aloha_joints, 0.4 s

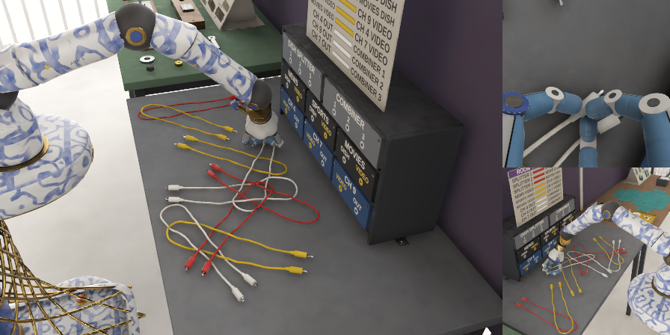R joints 8 66 4 68 39 42 -39, 696 57 828, 23 45 -86, 97 1 26, 8, tips 0 -13 133, 7 4 129, -12 9 133. Torso joints 572. Base. Camera 318 -1067 1628, 23 76 -60, 96 -29 -1
[0.132, 1.144, 0.063, 1.182, 0.678, 0.739, -0.677, 0.06, 0.000, -0.013, 0.133, 0.007, 0.004, 0.129, -0.012, 0.009, 0.133, 0.572, 0.000, 0.000, 0.000]

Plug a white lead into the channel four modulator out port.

[0.133, 1.136, 0.065, 1.190, 0.677, 0.748, -0.674, 0.00, 0.000, -0.005, 0.128, 0.002, 0.000, 0.126, -0.003, 0.002, 0.126, 0.572, 0.000, 0.000, 0.000]
